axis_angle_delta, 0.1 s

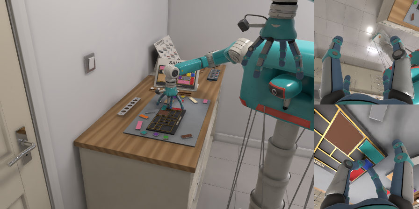R 137 -613 38, 0 0 -100, -88 -48 0, 13, tips 0 -14 123, 76 0 121, 0 13 122, -76 0 121. L 480 58 501, 0 0 -100, 0 -100 0, 126, tips 0 73 123, 73 0 123, 0 -73 123, -73 0 123. Base. Camera 1136 318 695, -62 -65 -43, -73 69 2

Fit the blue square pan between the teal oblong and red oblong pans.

right position: 0.0 0.0 0.0; gripper: 1.6; thumb: 0.0 -0.3 0.0; index: 1.5 0.0 -0.9; middle: 0.0 0.3 0.0; ring: -1.4 0.0 -0.8
left position: 0.0 0.0 0.0
base: 0.0 0.0 0.0
